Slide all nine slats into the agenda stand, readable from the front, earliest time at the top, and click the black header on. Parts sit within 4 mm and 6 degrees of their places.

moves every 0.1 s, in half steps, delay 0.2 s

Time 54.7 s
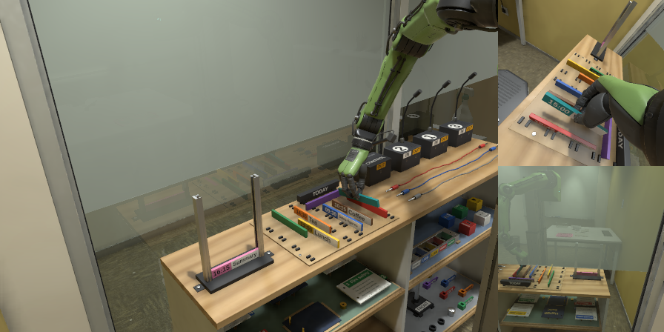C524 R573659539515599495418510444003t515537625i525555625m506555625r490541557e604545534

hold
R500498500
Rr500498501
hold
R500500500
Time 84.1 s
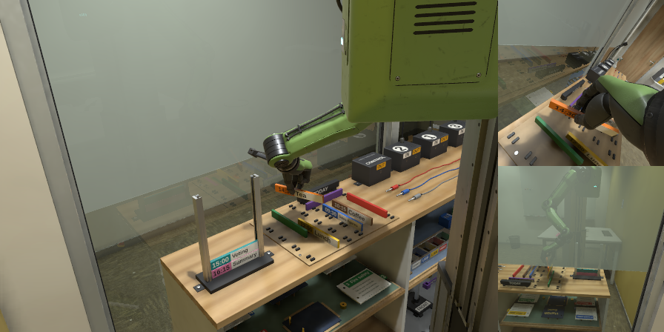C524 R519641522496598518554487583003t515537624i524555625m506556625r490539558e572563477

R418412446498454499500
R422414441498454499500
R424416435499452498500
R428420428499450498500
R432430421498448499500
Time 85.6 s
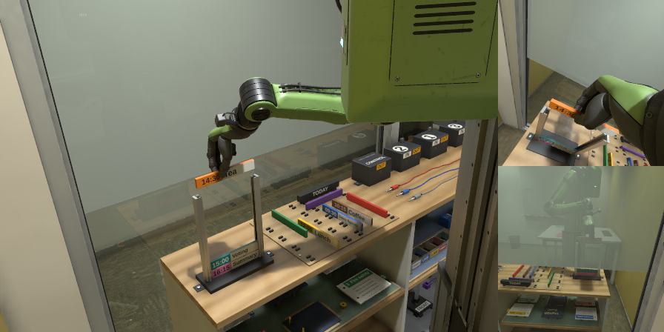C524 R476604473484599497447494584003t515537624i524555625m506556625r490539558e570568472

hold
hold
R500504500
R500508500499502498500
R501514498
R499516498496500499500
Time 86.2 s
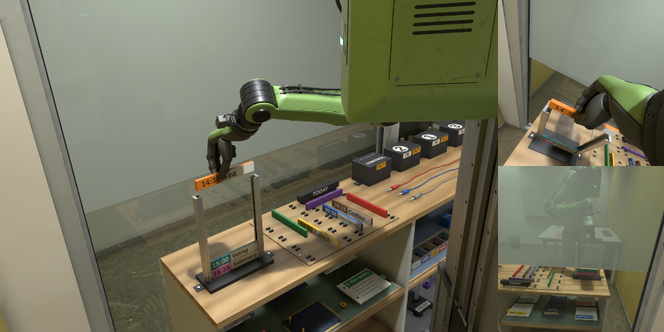C524 R476606473485599496447495584003t515537624i524555625m506556625r490539558e570569471

R500518500
R499518502499500498500
R499520502499500498500
R498518499498500499500
R501512498498500499500
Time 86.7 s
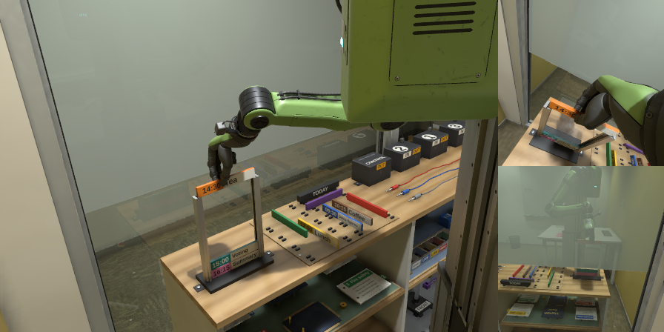C524 R476610473487599494447498585003t515537624i524555625m506556625r490539558e570571469

R500506500
hold
R500500500
hold
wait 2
R500502500
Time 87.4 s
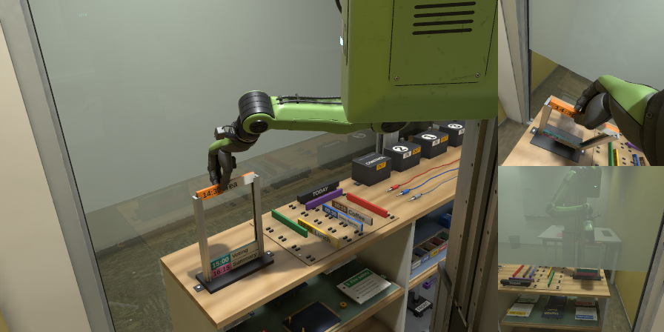C524 R476612473487599493447499585003t515537624i524555625m506556625r490539558e570571468

R500510500e500510500
R500524500e500524500
R501536498e500538500
R501544498e501544498
R500554500e501548496
R500556500e501548496
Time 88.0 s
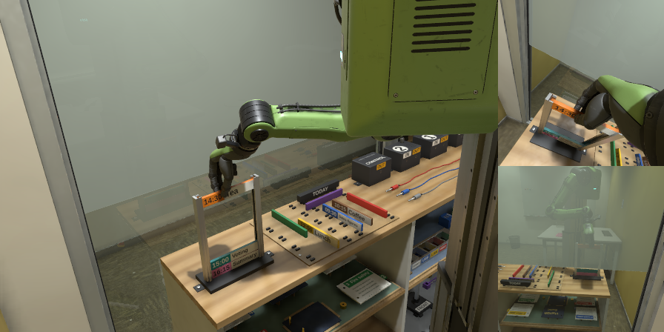C524 R476619473487599493447499585003t515537624i524555625m506556625r490539558e570578468

R501552498e501548496
R499546498e499546498
R499546498e499546498
R501546498e500546500
R500544500e500546500
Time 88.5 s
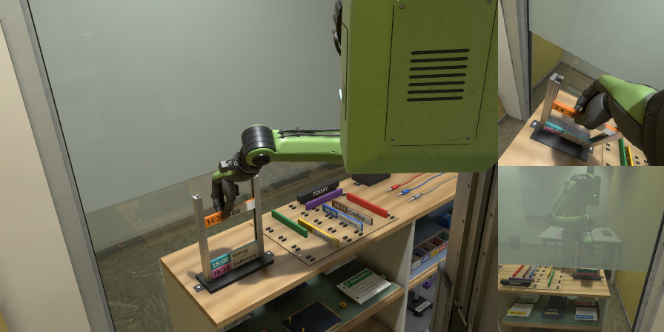C524 R476633473487599493447499584003t515537624i524555625m506556625r490539558e570591468

R500546500e500546500
R498548499e499546498
R501548498e501546498
R501546498e500546500
R501546498e500546500
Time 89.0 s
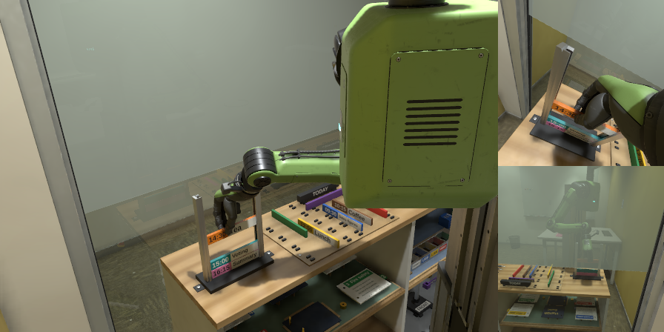C524 R476646473487599493447499585003t515537624i524555625m506556625r490539558e570603468

R500544500e498546499
R500536500e498544501
R498526499e497536503
R499514498e498520501
hold
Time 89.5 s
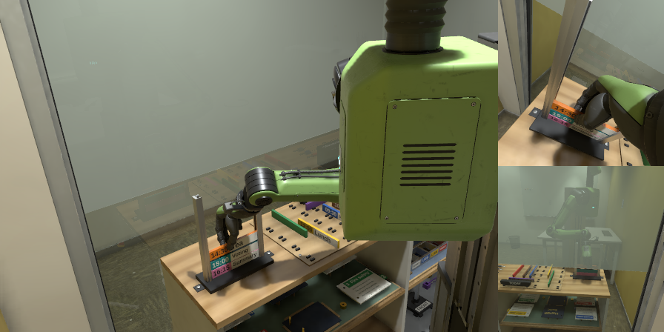C524 R476656473487599493447499585003t515537624i524555625m506556625r490539558e570614468

R502502501
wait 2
Rr500499501
Rt500505498i499497499m500497499
Rt500499500i500501500m500501500r500501500
Rt500498500i500502500m500502500r500501499
Rt500497500i500503500m500503500
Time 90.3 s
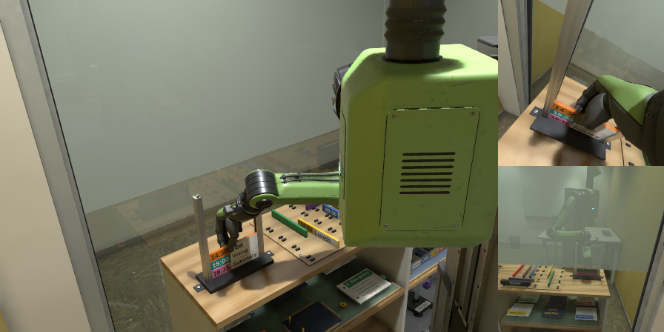C524 R476656473487599493447498585005t515536624i523555625m507556625r490539558e570615468

Rt500497500i500503500m500503500
Rt500498500i500504500m500503500r500500501
Rm500503500r500500505
Rr500500505
R500496500i500501500r500500505
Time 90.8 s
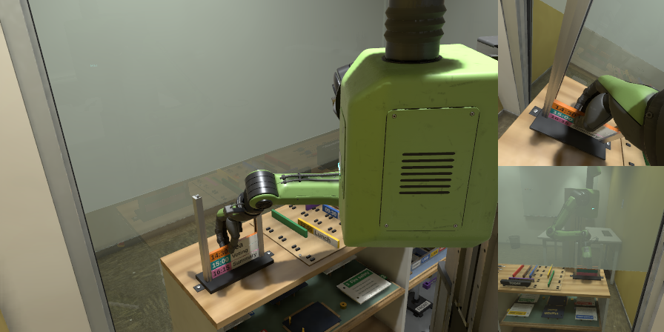C524 R476656473487599493447499585013t514533624i524561625m507561625r490539560e570615468

R500490500r500501504
R500480500502500501500r500501503
R500472500503500503500
R498470499503500503500r500500501
R501474498
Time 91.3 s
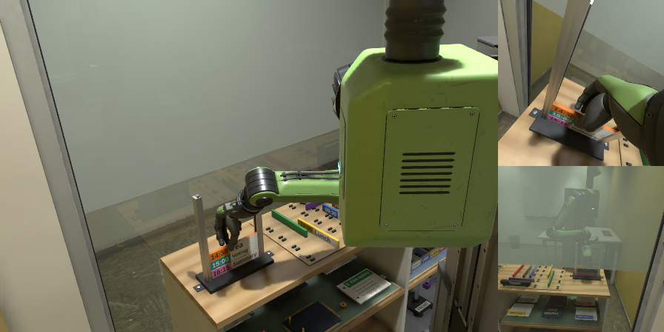C524 R476652473486599495447497585014t515532624i524561625m507562625r490540565e570614470

R501482498502500501500
hold
hold
R501500498500498500500
R500496487498492506500
R506490473498484512500
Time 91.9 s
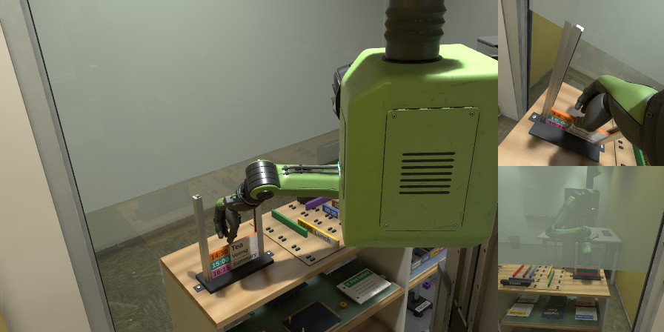C524 R476649473485599496447495585014t515532624i524561625m507562625r490540566e569613471

R528488450495470515500
R555490437492462512500
R585504448492468498500
R602522474495480482500
R606536507500494471500
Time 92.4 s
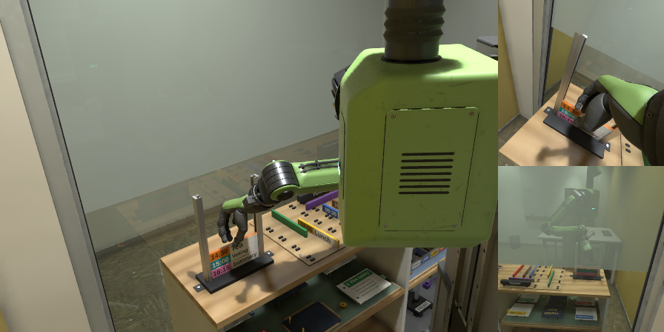C524 R487647461480597488428494570014t515532624i524561625m507562625r490540566e583598480

R604542536509506465500
R597538561517512463500
R588532575523514465500
R576524588528514469500
R567518598531514472500
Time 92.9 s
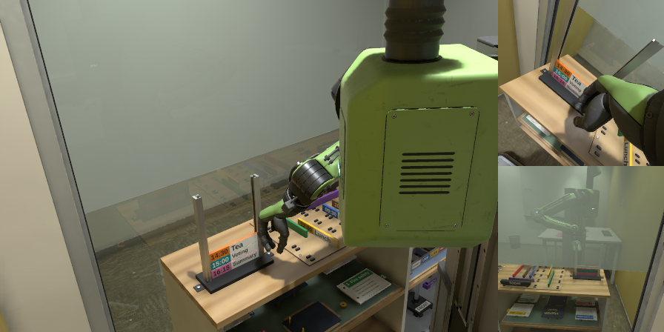C524 R510655470505600495430507572014t515532624i524561625m507562625r490540566e583576494

R556508605537514474500
R546500610539514476500
R537494614539514481500
R525488616539512482500
R517484618538512484500
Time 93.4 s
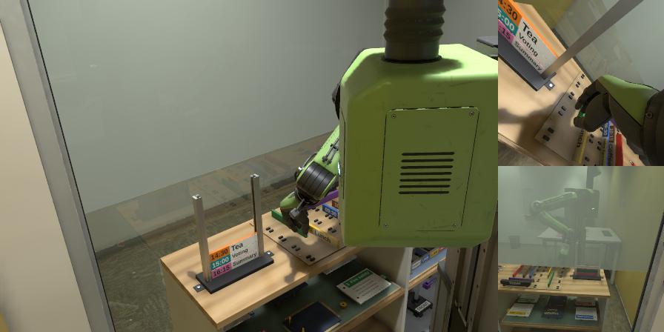C524 R527658498529593522441499581014t515532624i524561625m507562625r490540566e575566500

R510480620536510486500
R505482621531510486500
R499486619525508487500
R493498605514506488500
R491506585505502491500
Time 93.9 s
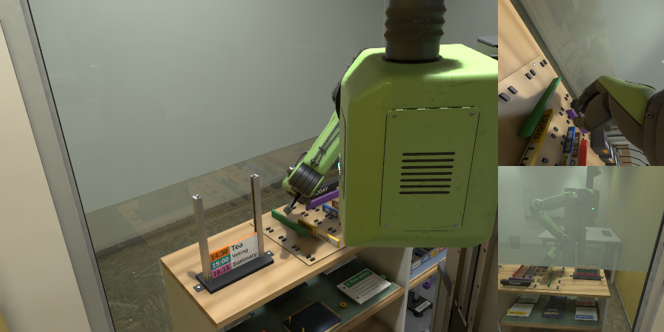C524 R531654530544578545448481583014t515532624i524561625m507562625r490540566e572567501

R494506548
R497502516501500498500
hold
hold
R500498500 B499500500
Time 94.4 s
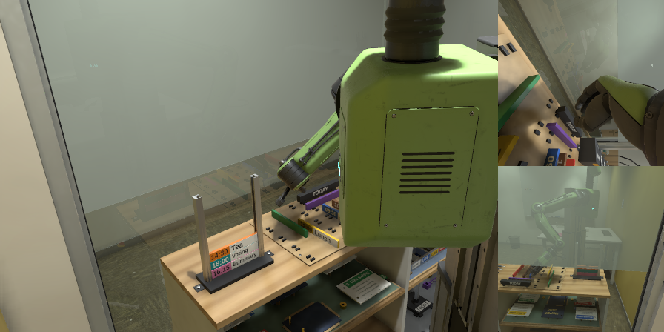C524 R530655544550573547449480584014t515532624i524561625m507562625r490540566e572572499

B490500503
B475500507
B461500512
B454499514
B456499514
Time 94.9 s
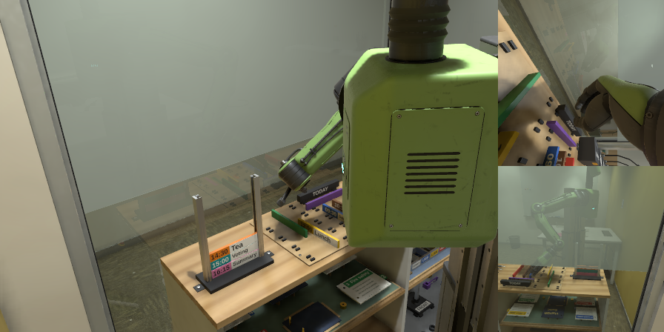C524 R533655543549572548448480583014t515532624i524561625m507562625r490540566e579572499

B468500510
B486500503
hold
hold
hold
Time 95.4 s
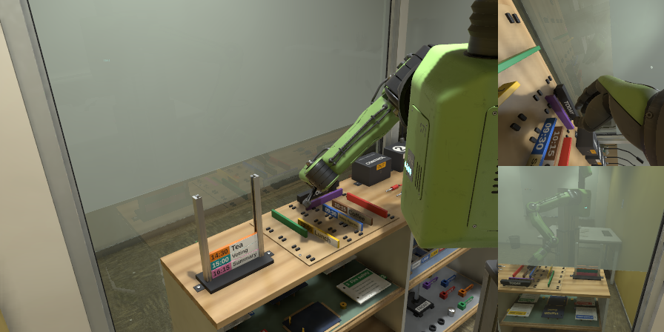C524 R545655541547573550445480581014t515532624i524561625m507562625r490540566e589572498

hold
hold
hold
hold
R504504507499496504500
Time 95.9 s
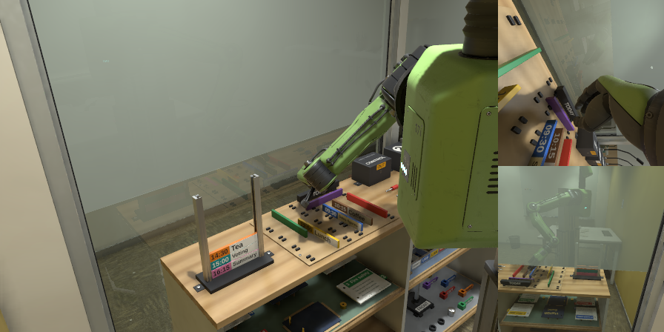C524 R544655541547573550445480581014t515532624i524561625m507562625r490540566e588572498

R511506518498494508500
R517500526502492509500
R519494529502492509500
R516510536495492511500
R516528544484494512500
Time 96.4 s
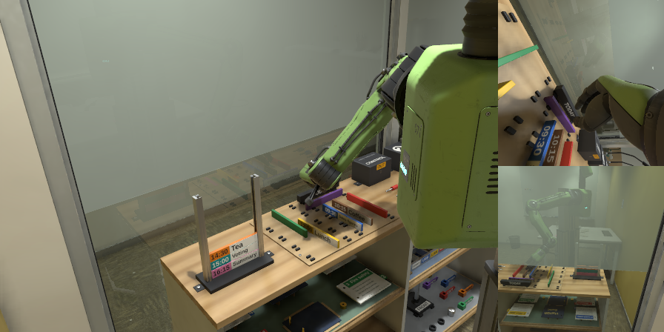C524 R546655545541575552443477579014t515532624i524561625m507562625r490540566e583562502

R517532541480496511500
R517526528483498507500
R508516515489500503500
R504508507495500503500
R501502502498500501500
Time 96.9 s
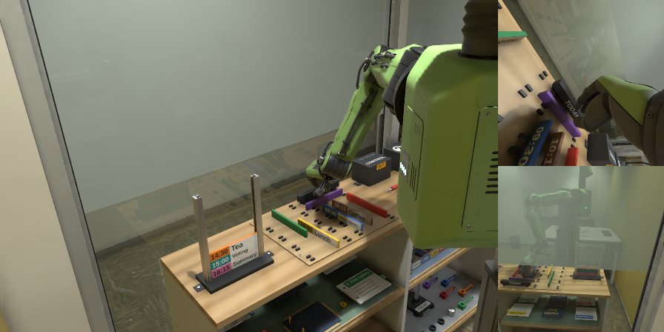C524 R550661554533584543441482579014t515532624i524561625m507562625r490540566e580559503

hold
hold
hold
hold
hold
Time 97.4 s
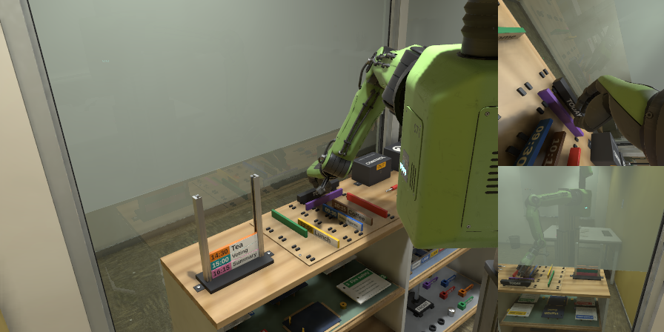C524 R550662554532585542441483579014t515532624i524561625m507562625r490540566e580558503

hold
R499500498
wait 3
R502510501492500506500
R503522503482502511500
R503524503479502513500
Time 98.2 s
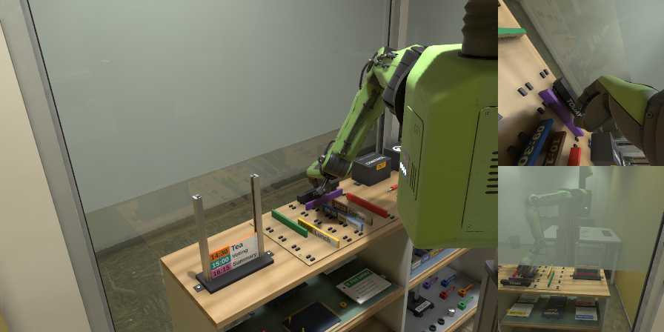C524 R550664554530587538442485580014t515532624i524561625m507562625r490540566e581559502

R503520503479500513500
R501518504478500512500
R501516504475500513500
R501514502479500513500
R502510501484500510500
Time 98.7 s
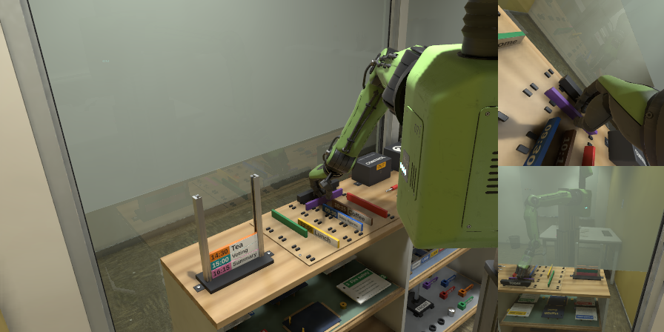C524 R551669554520596521443494582014t515532624i524561625m507562625r490540566e583559502

R500506500
hold
hold
R500500500500500500500
hold
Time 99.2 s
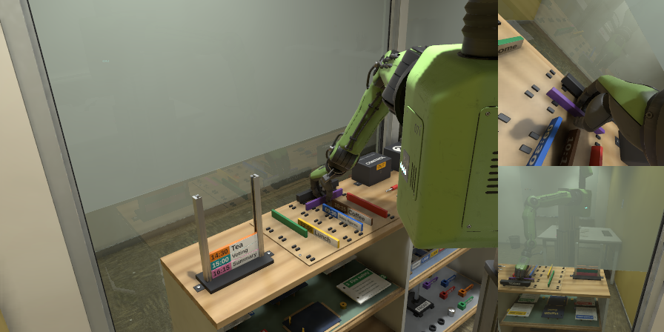C524 R551670554516598514443497582014t515532624i524561625m507562625r490540566e584561501

hold
Rt500503500i500497500m500497500
Rm500496500
Rt500503500i500496500m500496500
Rt500503500i500496500m500496500
Ri500496500m500496500
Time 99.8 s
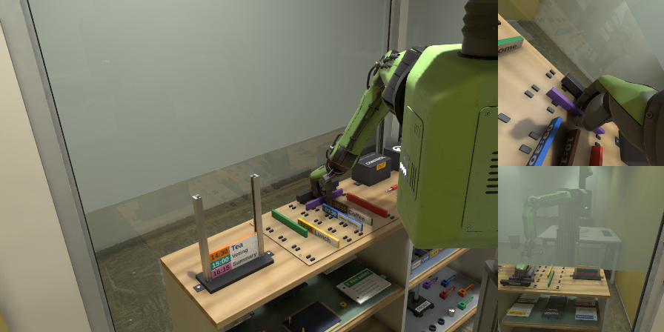C524 R551670554516598514443497582009t515535624i524559625m507559625r490540566e585561501

Rt500501500i500501500m500498500
Rt501504499i499499499m499499499
Rt501509497i499496498m499497498r500500497
R501498498501500498500t502513495i499493498m499494497
R499494498508500494500i499494498r500500497
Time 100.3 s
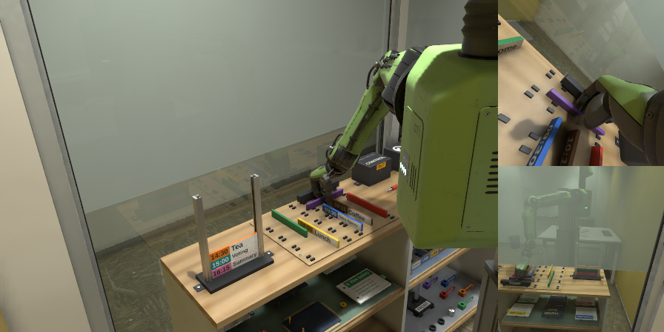C524 R551670554516598514443497582006t515536624i523557625m506557625r490540566e585561501

R497488497517500491500t501511496i499493498m500493497r500500497
R496480493526500485500
R497474491531500482500r500500497
R496470493531500482500r500501497
R497468495527500485500
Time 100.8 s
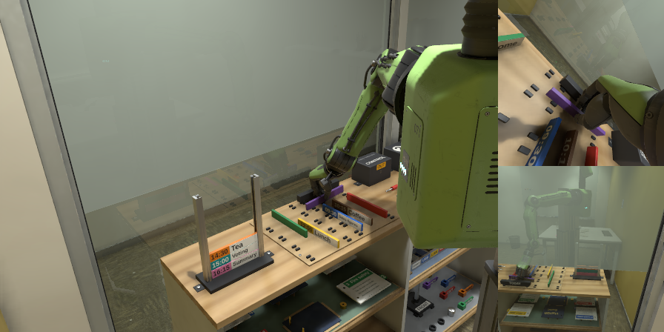C524 R550666554526592530443489581003t515538623i524556625m506556625r490540560e582559502

R497470495523500486500
R499476496518500489500r500501498
R499486496510502495500
R501494498
R500500500500500500500r500501499
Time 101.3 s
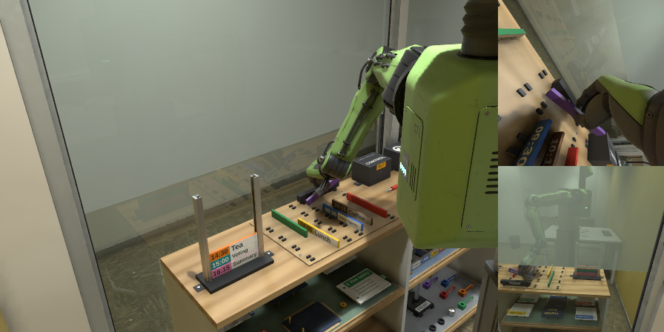C524 R550660554535582546441480578003t515538623i524556625m506556625r490542557e580558503

R500500500
Rr500498501
Rr500498501
hold
Rr500498501
hold
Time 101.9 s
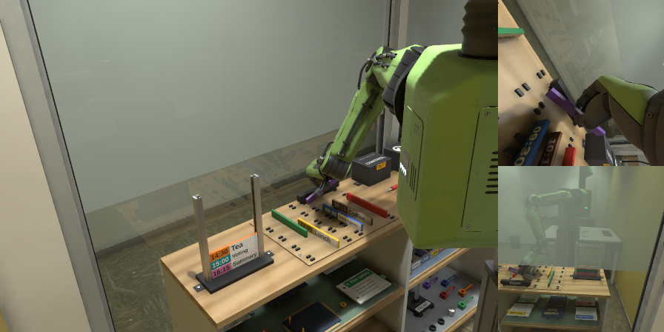C524 R550659553535581547441480579003t515538623i524556625m506556625r490539558e580558503

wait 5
R500494500e502496501
R500480500e500482500
R500464500e500466500
R501454498e496454501
R501454498e500456500
R501464498e502466499
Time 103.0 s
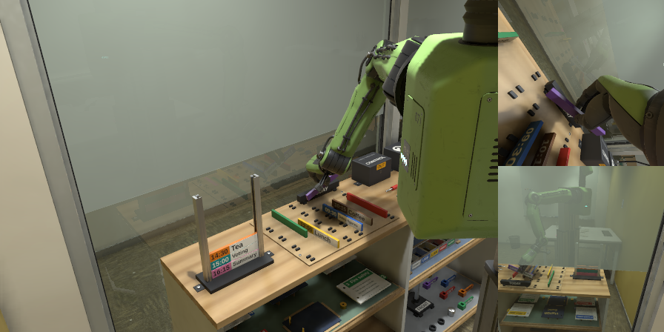C524 R550653554535581547441480579003t515538623i524556625m506556625r490539558e580552503

R500482500e502484499
hold
hold
hold
hold
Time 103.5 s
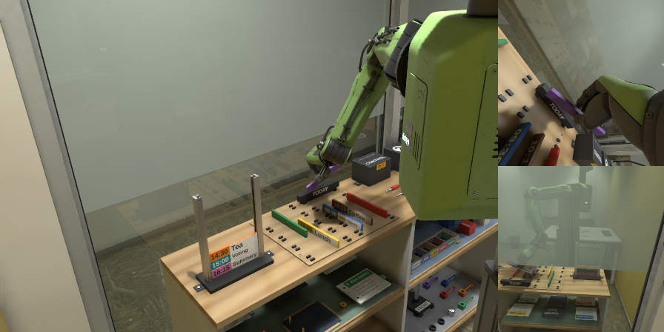C524 R550649554535581546441480579003t515538623i524556625m506556625r490539558e580548503

R482502482497492497500
R462506466490482493500
R437510445482470490500
R422512433479460487500
R417512429477452485500
R420508434479450485500
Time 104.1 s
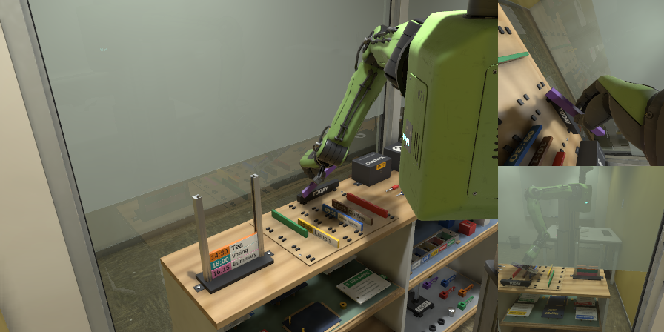C524 R541650545532584545429490569003t515538623i524556625m506556625r490539558e574545504

R424504439481450486500
R427500444484448485500
R430498449486448485500
R432494454487448488500
R437490460488448490500
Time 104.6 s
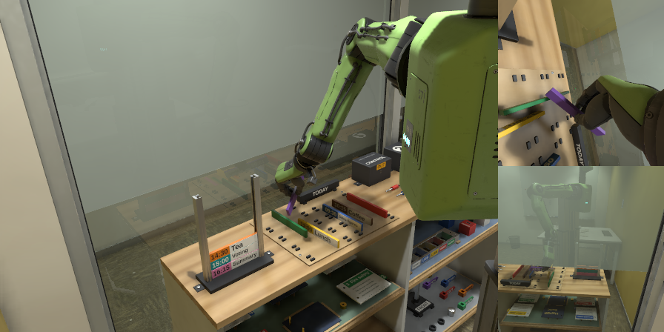C524 R521652529524587543405512530003t515538623i524556625m506556625r490539558e564540504

R440486463490446491500
R441482466490446491500
R441480467492446491500
R442476470494446492500
R446474471494446494500
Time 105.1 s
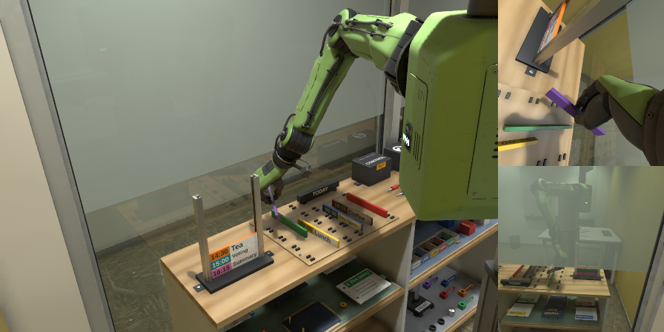C524 R504648519512589544404522481003t515538623i524556625m506556625r490539558e554534503

R449468474495446494500
R451464475495446494500
R453462477497446497500
R455458476497446497500
R457456477496444499500
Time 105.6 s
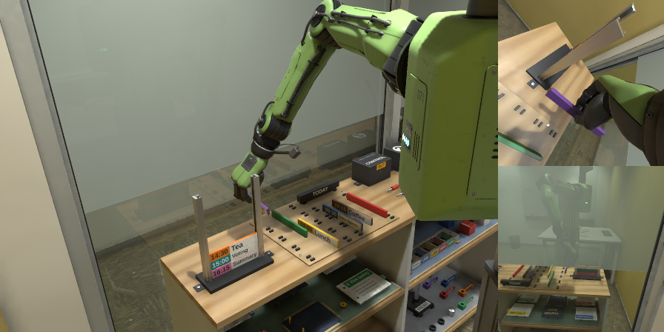C524 R489641512496591542426525437003t515538623i524556625m506556625r490539558e544528500

R459450475494444498500
R464448474494446498500
R466444473496446499500
R471444472496446501500
R474442469494446500500
